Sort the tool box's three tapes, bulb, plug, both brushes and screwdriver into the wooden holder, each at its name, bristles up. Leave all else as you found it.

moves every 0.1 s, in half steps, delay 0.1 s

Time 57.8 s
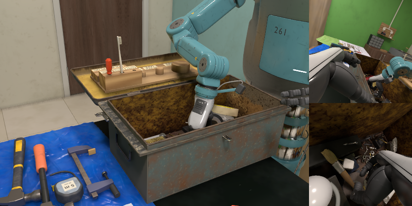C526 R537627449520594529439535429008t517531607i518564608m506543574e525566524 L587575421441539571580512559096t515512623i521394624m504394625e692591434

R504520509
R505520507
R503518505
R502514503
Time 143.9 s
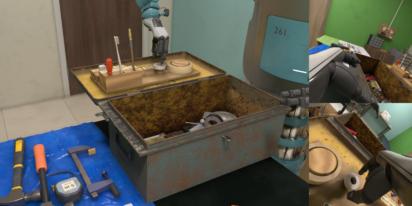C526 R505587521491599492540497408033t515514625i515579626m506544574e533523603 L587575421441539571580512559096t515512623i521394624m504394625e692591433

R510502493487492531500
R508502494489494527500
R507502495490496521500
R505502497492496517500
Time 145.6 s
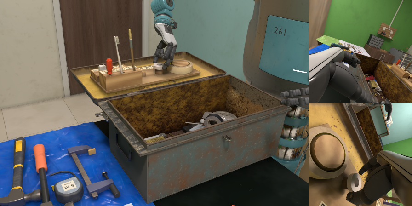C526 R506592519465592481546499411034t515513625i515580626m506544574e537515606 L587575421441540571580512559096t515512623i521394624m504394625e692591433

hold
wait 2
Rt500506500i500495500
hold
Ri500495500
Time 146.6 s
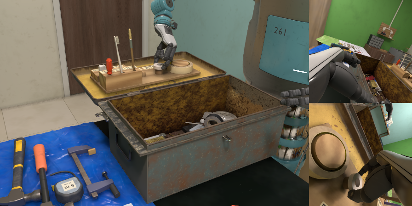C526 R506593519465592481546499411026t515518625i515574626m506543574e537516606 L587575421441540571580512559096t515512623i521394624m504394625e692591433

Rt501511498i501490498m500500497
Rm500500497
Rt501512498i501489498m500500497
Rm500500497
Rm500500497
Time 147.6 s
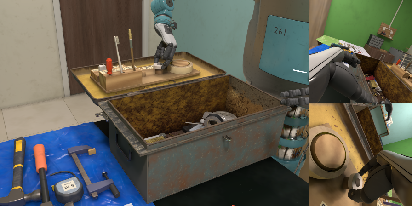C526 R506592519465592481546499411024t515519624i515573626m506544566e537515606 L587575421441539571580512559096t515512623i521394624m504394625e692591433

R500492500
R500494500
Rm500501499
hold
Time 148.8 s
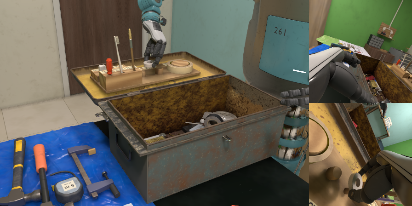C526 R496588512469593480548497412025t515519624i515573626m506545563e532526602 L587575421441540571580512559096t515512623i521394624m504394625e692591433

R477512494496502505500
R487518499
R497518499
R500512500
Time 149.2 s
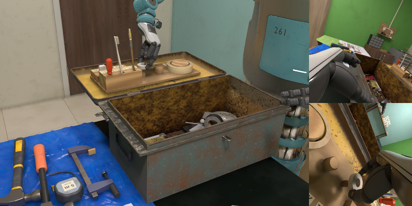C526 R492590511467592478547496412025t515519624i515573626m506545563e530529600 L587575421441540571580512559096t515512623i521394624m504394625e692591433

R500506500
hold
R500502500
hold
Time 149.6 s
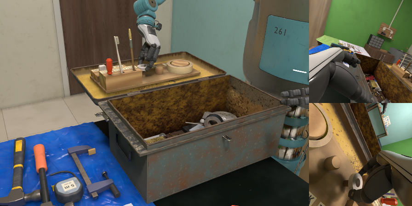C526 R492591511467592478547496412025t515519624i515573626m506545563e530530600 L587575421441540571580512559096t515512623i521394624m504394625e692591433

hold
R499504503
R499510503501500502500
R501516502
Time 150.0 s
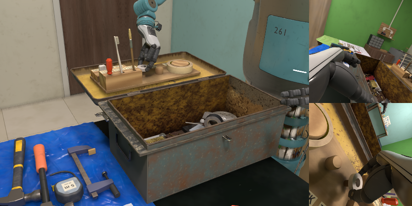C526 R492592512467592478547496412025t515519624i515573626m506545563e530530600 L587575421441539571580512559096t515512623i521394624m504394625e692591433

R503518501
R500518500
R500516500
R500514500
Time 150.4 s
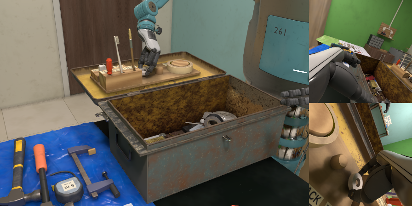C526 R492596512466592479547497412025t515519624i515573626m506545563e530531600 L587575421441540571580512559096t515512623i521394624m504394625e692591433

R500510500
R500506500
hold
hold
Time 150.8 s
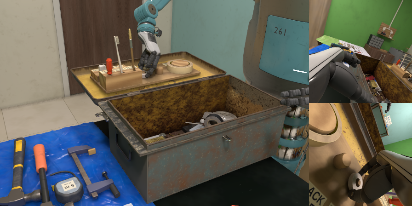C526 R492598512466592479547497412025t515519624i515573626m506545563e530532599 L587575421441540571580512559096t515512623i521394624m504394625e692591433

hold
Rt501505499i501494499
Rt500499500i500499500
Ri500501500
Rt500499500i500502500
Rt500499500i500503500
Rt500498500i500503500
Rt500496500i500505500m500499504
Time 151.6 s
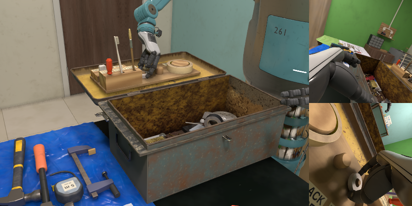C526 R492598512466592479547497412029t515517624i515576626m506545563e530532599 L587575421441540571580512559096t515512623i521394624m504394625e692591433

Rt500497500m500498507
Ri500502500m500498507
Rm500500506
Rm500501505
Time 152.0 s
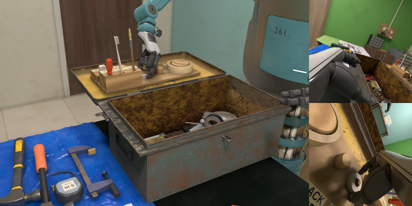C526 R492598512466592479547497412032t515514624i515580626m506542570e530532599 L587575421441540571580512559096t515512623i521394624m504394625e692591433

hold
hold
R503478501
R505460504
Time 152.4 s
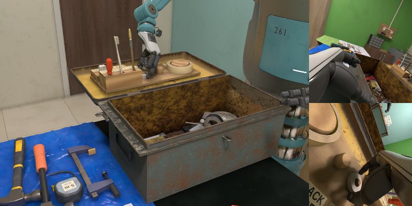C526 R492597512466592479547497412033t515514624i515580626m506544574e530532599 L587575421441540571580512559096t515512623i521394624m504394625e692591433

R505470504
R501490502499500498500
hold
hold
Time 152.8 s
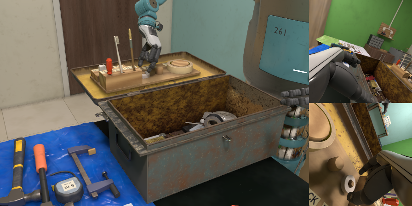C526 R492592512466592478547497412033t515514624i515580626m506544574e531529601 L587575421441539571580512559096t515512623i521394624m504394625e692591433

hold
Rt500497501i500504501m500500505
Rt500489501i502512501m499501520
Rt500481500i504520499m498522541
Rt501479498i505519498m498555544
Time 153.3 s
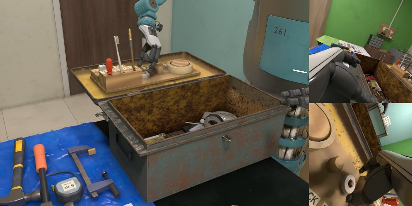C526 R492592512467592478547496412044t515507625i516589627m505543588e531529601 L587575421441540571580512559096t515512623i521394624m504394625e692591433

Rt501485498i504513498m499553528
Rm500539508
Rt500497499m500518499
hold
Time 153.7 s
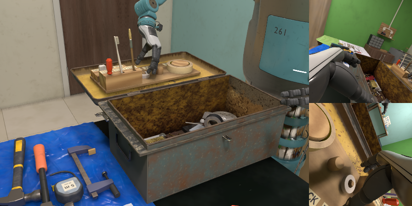C526 R492592512467592478547496412096t515488623i521605624m504601626e531529601 L587575421441540571580512559096t515512623i521394624m504394625e692591433

Rm500503500
R502498496502500499500t500509501i500496501m500494500
R509492489501500494500t500514501i500490501m500488500
R515486480502502489500t500516501i500487501m500488500
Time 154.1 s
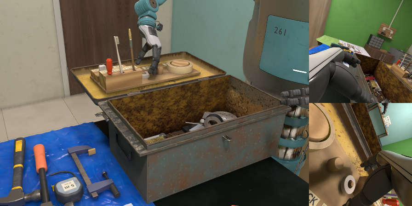C526 R493592512467592479547497412096t515490623i521604625m504604625e530529600 L587575421441540571580512559096t515512623i521394624m504394625e692591433

R521484474503502486500t500513500i500489500m500487500
R527484462504502481500t500507500i500489499m500489500
R539486444505504472500t500504500i500496500m500495500
R549492430509504467500i500496500m500497500e467550445
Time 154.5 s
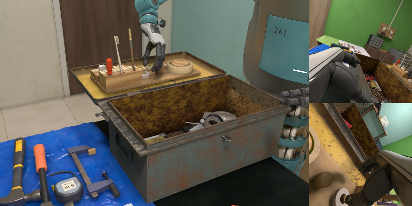C526 R498589505479596481545492411064t516508624i521587625m504586625e528534597 L587575421441540571580512559096t515512623i521394624m504394625e692591433

R555494421512504468500t500505500m500499500
R558492414516506470500t500501500i500499500
R560494411521506474500i500499500m500499500
R560494411527506479500
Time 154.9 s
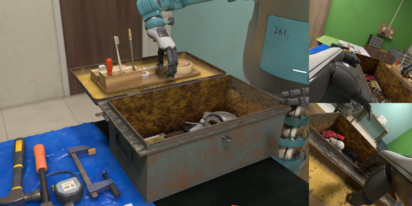C526 R511587487502600491539491409060t516511624i521585625m504585625e520545583 L587575421441540571580512559096t515512623i521394624m504394625e692591433

R562494409530504484500
R564496410533504487500
R566504412534506489500
R567516418532508490500e500502379
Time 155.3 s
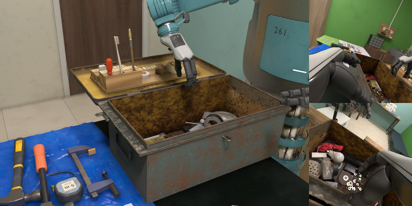C526 R525587469514598514536509407060t516510624i521584625m504585625e514551556 L587575421441540571580512559096t515512623i521394624m504394625e692591433

R570530428526508489500
R570542440521510488500
R566550455517510489500
R560552467510510490500
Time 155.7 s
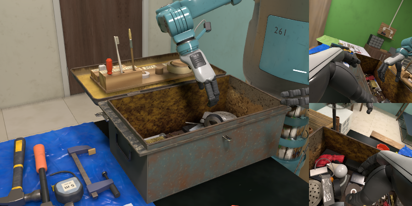C526 R540594455524592532532524408060t516510624i521584625m504585625e515553533 L587575421441540571580512559096t515512623i521394624m504394625e692591433

R551550472507510493500
R545546477507510493500
R540540480504508492500
R533534485504506495500
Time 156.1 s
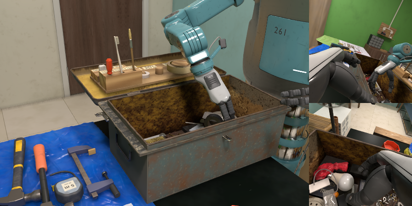C526 R551604449532588536527528408060t516510624i521584625m504585625e521559525 L587575421441540571580512559096t515512623i521394624m504394625e692591433

R525526487504506495500
R519518492
R509510496
R503502498500500500500
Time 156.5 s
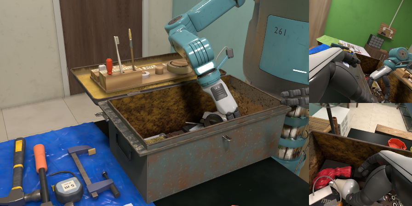C526 R556609447536586537525530408060t516510624i521584625m504585625e524563522 L587575421441540571580512559096t515512623i521394624m504394625e692591433

R500500500
hold
hold
hold
R502514503
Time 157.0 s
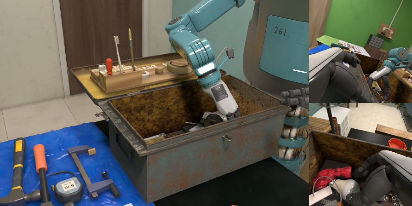C526 R556609447536586537525530408060t516510624i521584625m504585625e524563522 L587575421441540571580512559096t515512623i521394624m504394625e692591433

R503526508500498500500
R502530511
R504528509500498500500
R506526508
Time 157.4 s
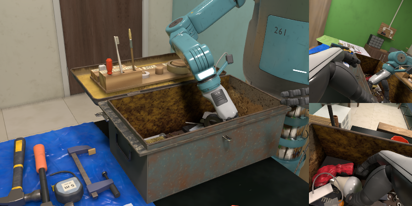C526 R557614448535586538526530408060t516510624i521584625m504585625e525565523 L587575421441539571580512559096t515512623i521394624m504394625e692591433

R504524509
R503520508
R502516506
R502512503
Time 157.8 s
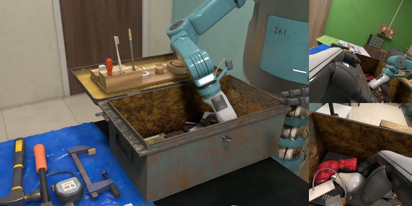C526 R558619450535586538526530408060t516510624i521584625m504585625e526567525 L587575421441540571580512559096t515512623i521394624m504394625e692591433

R502510503
R501506502
hold
hold
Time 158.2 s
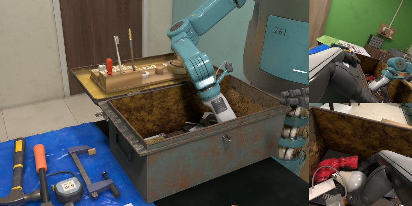C526 R558621450535586538526530408060t516510624i521584625m504585625e526568525 L587575421441540571580512559096t515512623i521394624m504394625e692591433

Rt500503500i500497500m500497500
Rt500505500i500495500m500495500
R501500502i500495500m500495500
Rt499505500i500495500m500495500
Rt499500500i500495500m500495500
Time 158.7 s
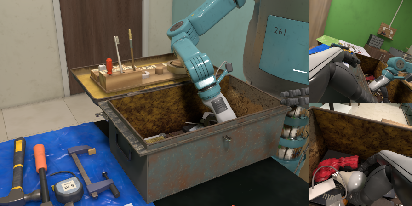C526 R558620450535586538526530408051t516514624i521580625m504580625e526568525 L587575421441540571580512559096t515512623i521394624m504394625e692591433

Rt500499500i501500500m500495500
Rt500502500i500499500m500501500
Rt501509500i500497500m500501500
Rt501514499i500492499m500498499
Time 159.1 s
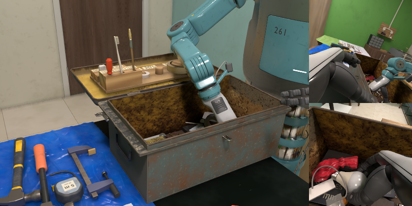C526 R558621451535586538526530408050t515513624i521579626m504577625e526568525 L587575421441540571580512559096t515512623i521394624m504394625e692591433

Rt501514498i500491499m500496499
Rt500514498i500490498m500494499
hold
hold
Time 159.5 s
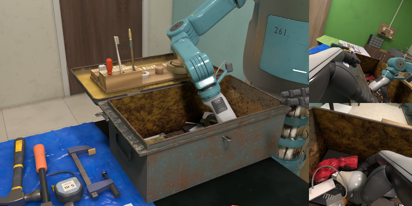C526 R558621451535586538526530408047t515515624i522578625m504577625e526568525 L587575421441540571580512559096t515512623i521394624m504394625e692591433

R500498500
R496494498
R492490496
R488488493
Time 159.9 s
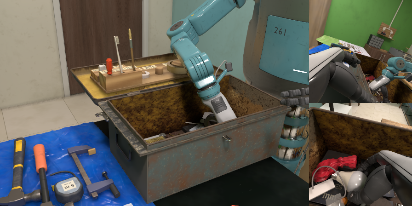C526 R557620450535586538526530408047t515515624i522578625m504577625e526568525 L587575421441539571580512559096t515512623i521394624m504394625e692591433

R484488491
R480488489
R475490488e494482487
R471488486
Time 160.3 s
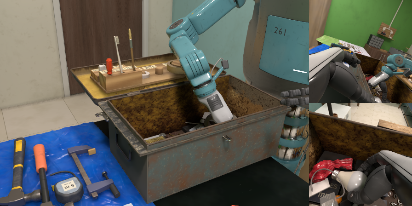C526 R554617448535586538526530408047t515515624i522578625m504577625e525567524 L587575421441540571580512559096t515512623i521394624m504394625e692591433

R468488485
R469480487
R473474489
R481472494
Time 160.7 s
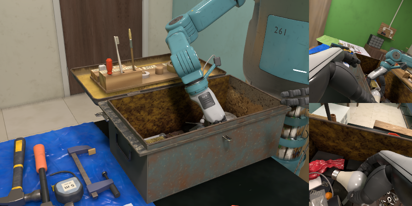C526 R547614446535586538526530408047t515515624i522578625m504577625e524563521 L587575421441539571580512559096t515512623i521394624m504394625e692591434

R491476497
R494484499
R497492499
hold
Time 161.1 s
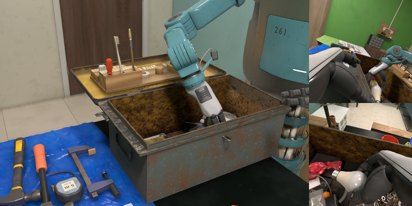C526 R545609445535586538526530408047t515515624i522578625m504577625e523560520 L587575421441539571580512559096t515512623i521394624m504394625e692591434

hold
hold
R498484508498498501500
R495470518493496500500
